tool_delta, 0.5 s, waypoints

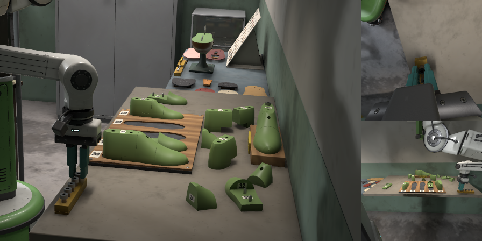R -208 522 1207, 0 100 0, 100 0 -10, 15. Base. Camera 566, 2 31 95, 100 -5 0

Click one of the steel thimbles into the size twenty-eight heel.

R524520421500500500485 B500500500
